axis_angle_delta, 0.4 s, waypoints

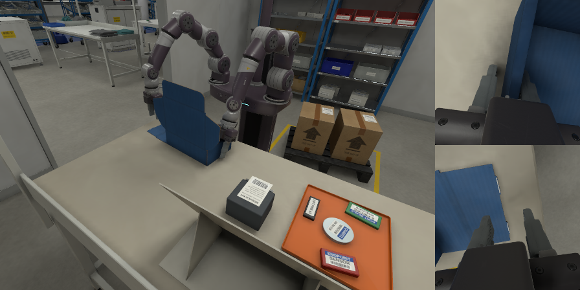R 468 -280 67, 0 -2 -100, 0 -100 2, 44. L 460 145 21, 38 1 -93, 1 -100 -1, 30. Base. Camera 1081 607 592, -66 -50 -56, -63 78 4

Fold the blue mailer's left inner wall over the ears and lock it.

right position: 0.1 -1.1 -1.5; rotation: -0.86 -0.50 -0.08 0.5
left position: 0.2 0.0 -0.4; rotation: -0.02 -0.86 0.50 0.9; gripper: 2.4
base: 0.0 0.0 0.0
